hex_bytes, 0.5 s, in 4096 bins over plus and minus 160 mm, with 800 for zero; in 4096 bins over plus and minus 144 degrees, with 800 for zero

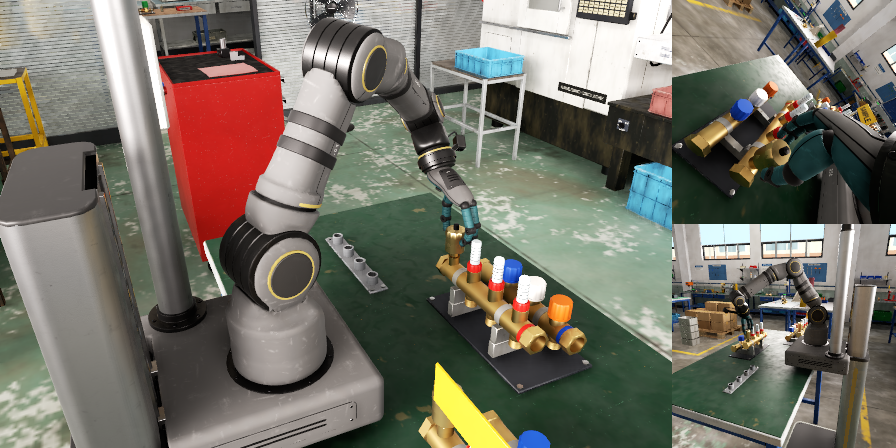R 194 462 846, 0 100 0, 41 0 -91, 45, tips 12 10 105, 20 67 105, 5 67 105. Base. Camera 620, -2 46 89, 100 4 0

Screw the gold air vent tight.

8037FF7FB8027FF4D97477FE813800800800800800800800800800800
